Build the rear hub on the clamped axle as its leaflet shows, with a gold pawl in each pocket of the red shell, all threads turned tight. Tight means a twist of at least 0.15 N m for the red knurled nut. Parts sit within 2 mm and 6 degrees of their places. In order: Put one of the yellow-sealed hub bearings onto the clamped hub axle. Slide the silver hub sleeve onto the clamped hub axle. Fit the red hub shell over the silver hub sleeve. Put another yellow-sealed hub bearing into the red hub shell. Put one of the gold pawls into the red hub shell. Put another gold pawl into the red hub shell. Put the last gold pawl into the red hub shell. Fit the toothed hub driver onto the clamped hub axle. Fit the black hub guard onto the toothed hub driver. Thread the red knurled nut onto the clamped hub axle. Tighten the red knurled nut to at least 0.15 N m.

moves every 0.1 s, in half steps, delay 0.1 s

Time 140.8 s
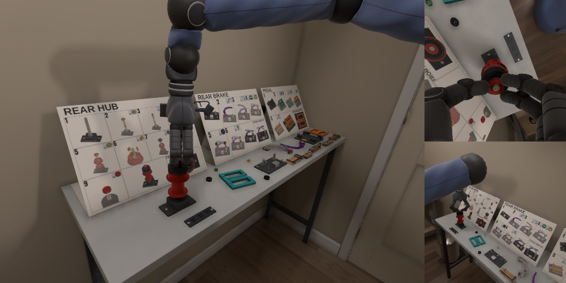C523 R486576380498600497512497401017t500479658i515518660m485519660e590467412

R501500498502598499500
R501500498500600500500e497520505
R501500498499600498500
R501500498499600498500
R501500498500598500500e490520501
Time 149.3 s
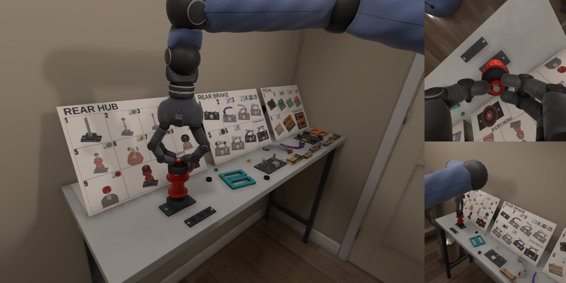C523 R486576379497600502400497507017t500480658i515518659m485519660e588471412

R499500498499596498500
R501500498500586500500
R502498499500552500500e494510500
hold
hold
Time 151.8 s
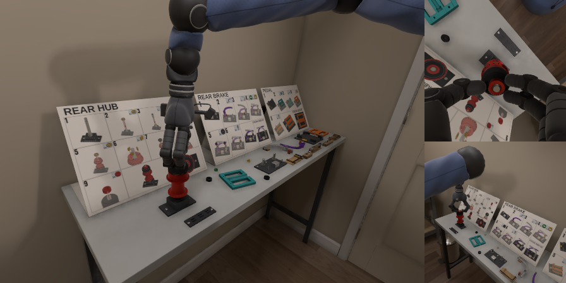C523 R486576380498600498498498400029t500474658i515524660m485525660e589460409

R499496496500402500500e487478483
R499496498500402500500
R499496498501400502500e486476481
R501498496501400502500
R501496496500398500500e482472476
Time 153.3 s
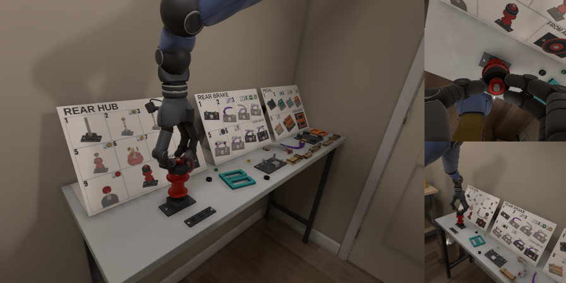C523 R485576379504600502535497593029t500474658i515524660m485525660e580435389

R503496497501402502500t500506498i500496499m500496498e501504502
R501496498500418500500t500505500i500496500m500495500e502510508
R501496498500452500500e499514511
Rt500497501i500496501m500496501e498520515
Ri500496500m500500501e499524517
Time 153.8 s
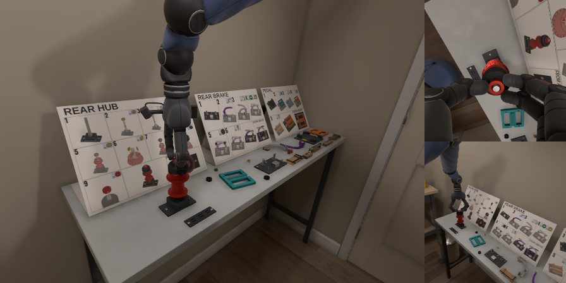C523 R485576379502600503470497595020t500478658i515521659m485520660e580433388

R501498498500518500500t500501499i500499500m500498499e502538527
R501498498500556500500t500509496i500496497m500494496
R501498498500588500500t500514493i500492495m500489494
R499498498500602500500t500513493i500491495m500488494
R499498498500604500500t500513494i500490496
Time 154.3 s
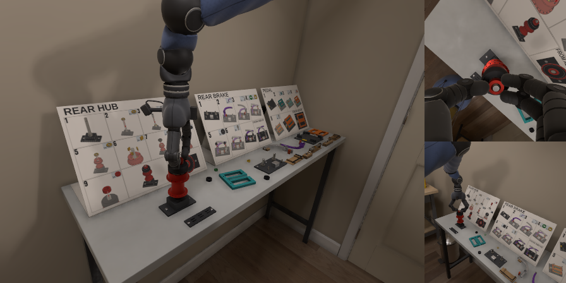C523 R485576379502600502514497599017t500479657i515518659m485519660e582441395

R499498498500604500500m500488495
R499498498499604498500t500512495i500491496
R499498498499604498500t500511495m500489495e499536519
R501498498500604500500t500510495i500492496
R502500499500604500500t500509495m500490495
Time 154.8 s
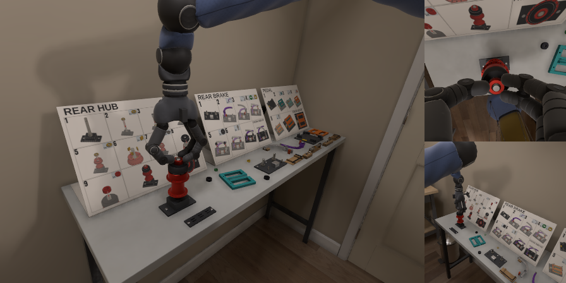C523 R485576380504600499589497546017t500480658i515518660m485519660e583450401

R502500499500604500500t500508496i500493497e506536521
R502500499500602500500m500491496
R501500498500600500500t500507497i500494497
R501500498499600498500
R503500497499600498500e506528515
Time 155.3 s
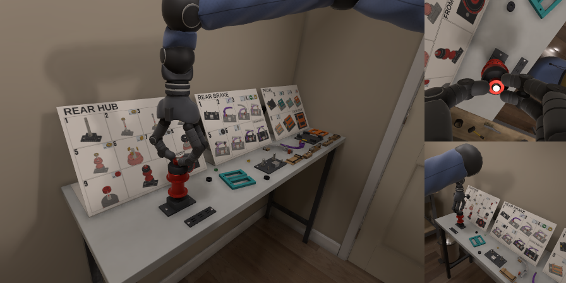C523 R485576380501600497590498456017t500480658i515518660m485519660e586459407

R503500497500600500500
R503500497502598499500
R503500497500598500500
R501500498500600500500e505524511
R503500497500600500500
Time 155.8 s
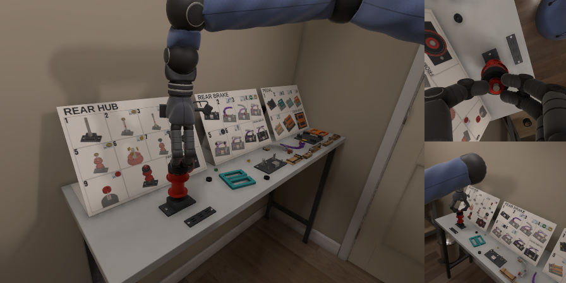C523 R485576380498600497521497402017t500480658i515518660m485519660e589466411

R503500497500598500500
R501500498499598498500e498524507
R501500498499600498500
R501500496502600499500e495518504
R501500496502598499500
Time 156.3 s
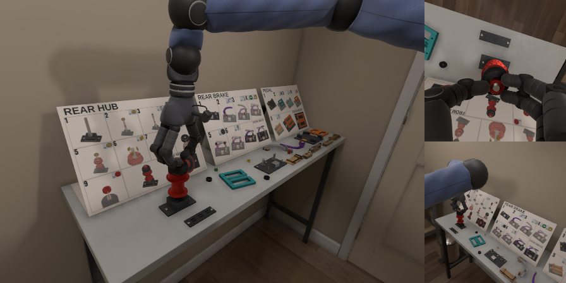C523 R486576380497600499436497423017t500480658i515518660m485519660e590470413

R501500498500596500500
R501500498500594500500e492518500
R501500498499592498500e489494493
R501500496499592498500e488482489
R501500498500592500500
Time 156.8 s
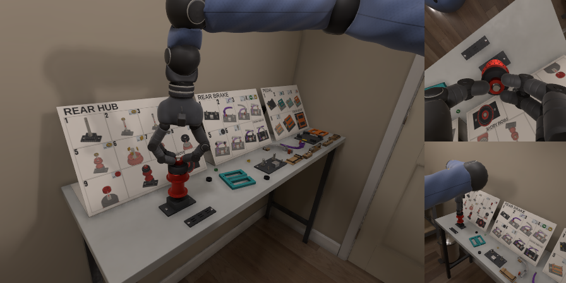C523 R486576379498600502400498499017t500480658i515518660m485519660e589473413

R501500498500592500500e489512497
R501500498500596500500
R501500498500586500500
R501500498500552500500e491510498
hold
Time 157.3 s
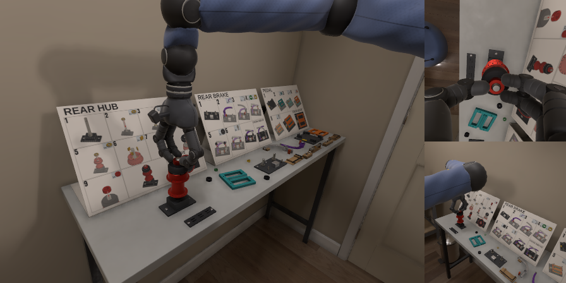C523 R485576379500600504430497571017t500480658i515518660m485519660e587474412

hold
hold
Rt500505498i500496498m500494497e497496497
R502500499500498500500t500501500i500499500m500499500
R501500498500496500500t500499500i500501500m500501500e496484493
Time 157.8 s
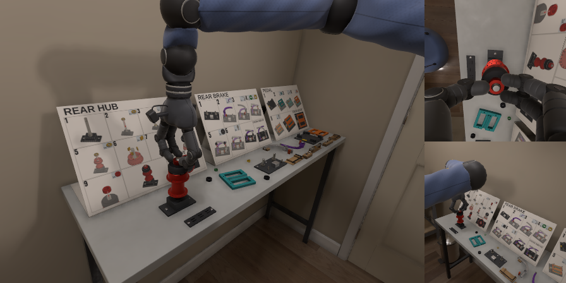C523 R485576379500600504432497573017t500479658i515518660m485519660e586473412

R501500498500488500500t500497500i500503500m500503500e498480492
R501500498500456500500t500496500i500504500m500504500
R502498499500420500500t500496500i500505500m500505500
R504496499500404500500t500497500
R503496497500404500500
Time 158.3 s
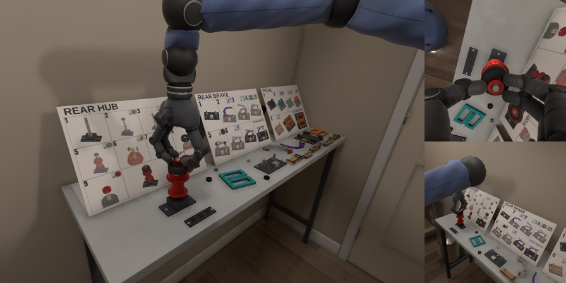C523 R485576379499600503413498549025t500475658i515522660m485523660e587469411

R501496498500406500500
R501496498500404500500i500501500
R501496498501404502500e506488500
R502496499501404502500
R502496499500402500500e503486497
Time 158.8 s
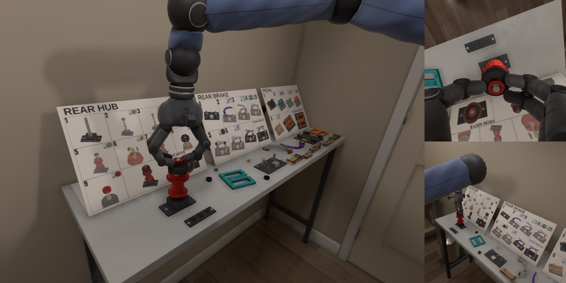C523 R486576379497600501410498457029t500474658i515525660m485525660e589466411

R502498499500402500500
R499496498500404500500e498484492
R499496498500404500500
R499496498500402500500e493482490
R499496498500402500500
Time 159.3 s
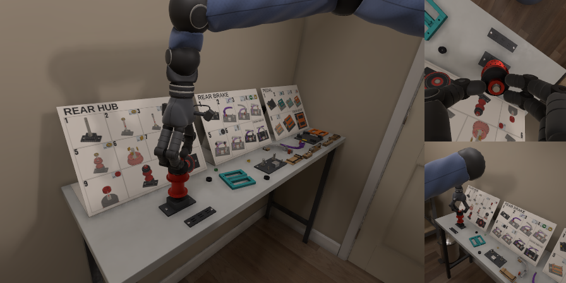C523 R486576380498600498477498403029t500474658i515525660m485525660e589461410

R499496498501404502500e490480486
R499498496501404502500
R499496498500402500500
R499496496500400500500t500502501i500499501m500498500e483476478
R499496496500398500500t500502500i500499500m500498499
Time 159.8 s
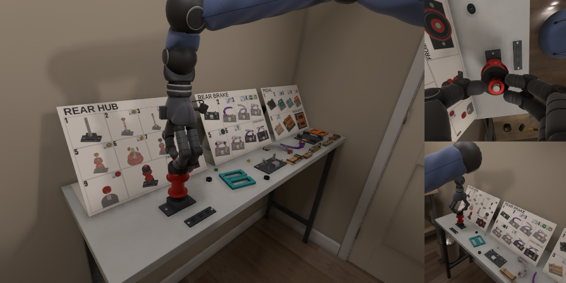C523 R485576380500600497561497421029t500474658i515525660m485525660e587455406

R501496496501398502500t500501500
R501496496501420502500t500504500i500495500m500495500
R501496498500460500500
R501496498t500504500i500495500m500495500e495512504
Rt500498500i500495500m500495500e497524511
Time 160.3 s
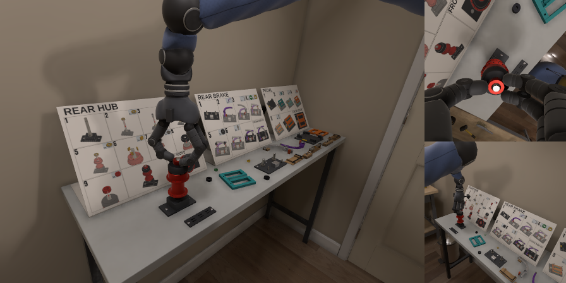C523 R485576380502600497597497474020t500478659i515520660m485520660e585449401

R502498499500524500500t500500499i500499499m500499499
R502498499500562500500t500506496i500495497m500495497
R501498498500590500500t500513494i500491495m500490495
R501498498502600499500t500515492i500489494m500487493
R503498497500600500500t500513493e508532519
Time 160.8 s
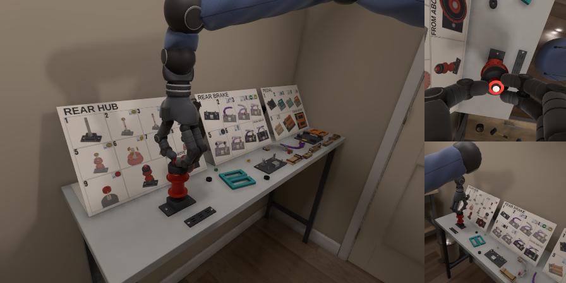C523 R485576380500600496574497433017t500479657i515518659m485519660e587456406

R503498497500596500500t500514493i500487494m500485493e505514509
R503498497500590500500
R503498497500590500500e503520510
R501498498499594498500
R503498497499596498500
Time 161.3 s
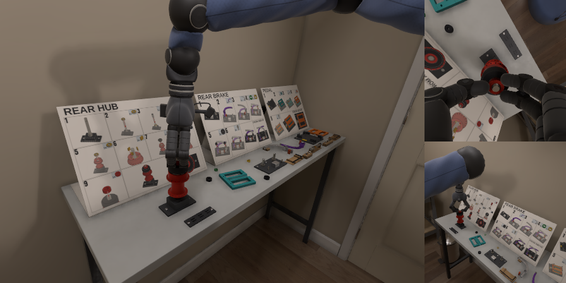C523 R485576380497600497498497400017t500479658i515518660m485519660e589460409

R501498498500598500500e498526509
R503500497500598500500
R501500498502596499500t500513493i500489494m500486493
R501500496499596498500t500512494e492520502
R501500496499596498500
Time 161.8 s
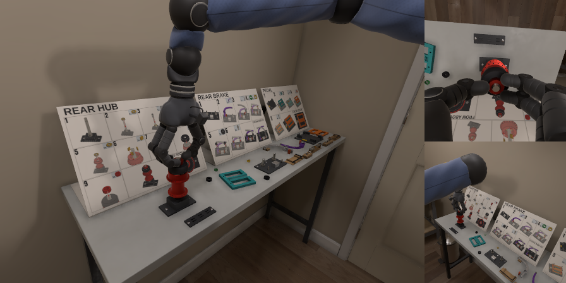C523 R486576379497600500421498438017t500479658i515518660m485519660e590466412

R501500496500594500500e489514499
R501500498502584499500e490482488
R501500498500572500500e488464481
R501500496500568500500e487462479
R501498498500568500500
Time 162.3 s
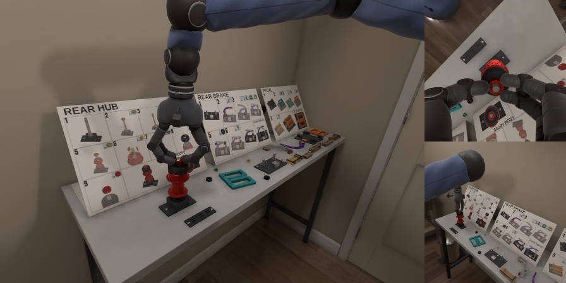C523 R486576379497600503400497504017t500479658i515517660m485519660e588463410

R501498498499568498500e488504495
R501500498499568498500
R502500499500568500500
R502498499500562500500i500494496e495516504
R504498501500538500500
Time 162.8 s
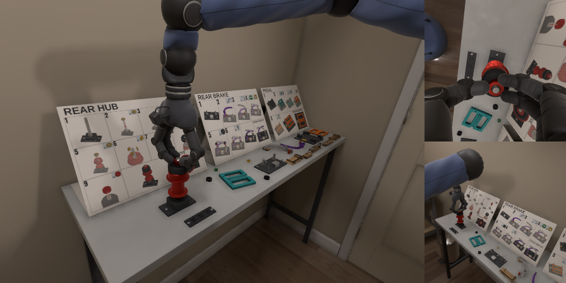C523 R485576379499600503424497564015t500479658i515513659m485520661e586463408

Rt500511495i500497498
R504498501500504500500
Rt500510495i500498498
Rm500485492
Rt500507497i500499499m500489495
Rt500502499i500500499m500497499
Rt500499500i500501500m500501500
Rt500497500i500503500m500502500
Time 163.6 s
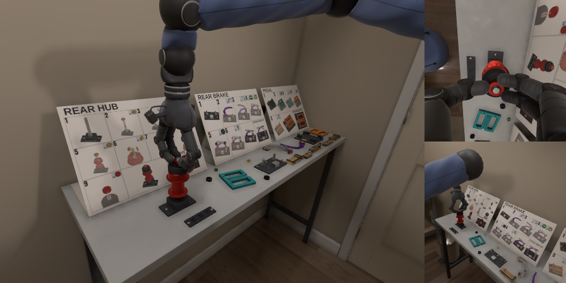C523 R485576378500600503431498573015t500479658i515512659m485521661e585463408

Rt500496500i500504500m500503500
Rt500495501i500507501m500504500
Rt500492500i500516501m500507499
Rt500495500i500517502m500504499
hold
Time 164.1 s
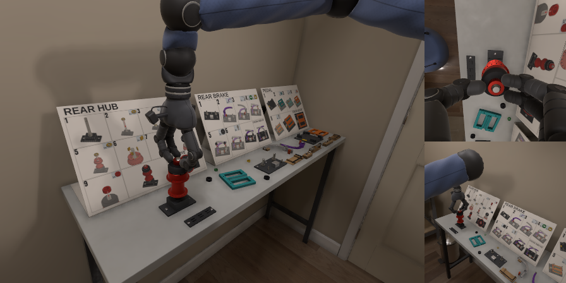C523 R485577379500600503432498573030t500472658i515522659m485527661e586463408

Ri500503501
R501494496t500501501i500498501
R501484498
R501470498500496500500i500498500
R501456498500482500500e504462486
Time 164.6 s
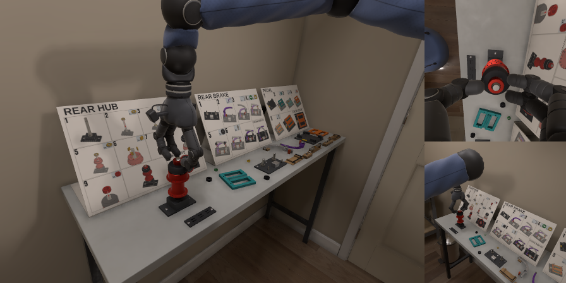C523 R485575379500600503431498573034t500471659i515528660m485528660e586463408

R505448494500468500500e508440479
R521448485500462500500e519448488
R535452479500462500500
R543458477500462500500
R543458477500462500500
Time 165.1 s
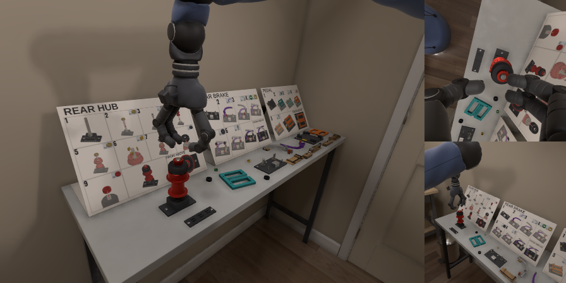C523 R490563376499600503413497550034t500471659i515528660m485528660e591451406

R543458477500462500500
R539462478500466500500e530476502
R525476484499480498500e516482497
Re502498499
hold
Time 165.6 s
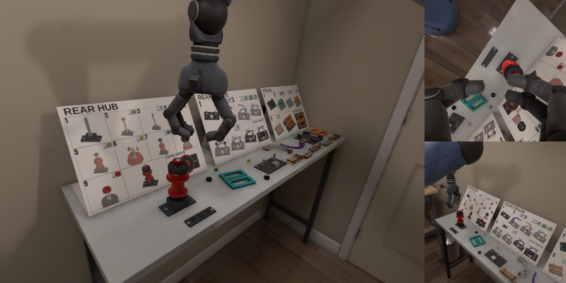C523 R499555372498600503403497525034t500471659i515528660m485528660e600444407

R499498498
hold
hold
hold
hold
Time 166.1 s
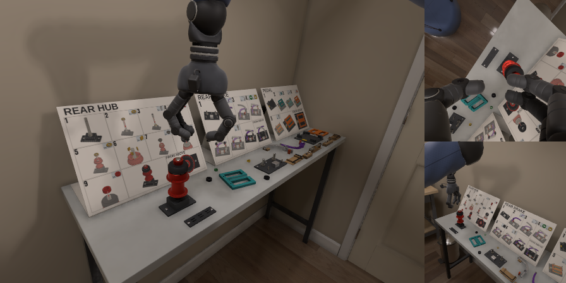C523 R499555372498600502403498525034t500471659i515528660m485528660e600445407

R501496498
hold
hold
hold
hold
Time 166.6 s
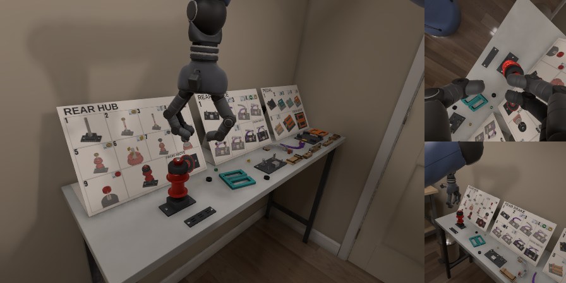C523 R499555372498600502403498525034t500471659i515528660m485528660e600445407

hold
hold
hold
hold
hold
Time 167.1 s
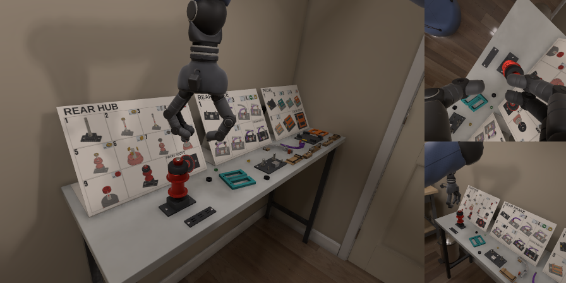C523 R499555372498600502403498525034t500471659i515528660m485528660e600445407

done
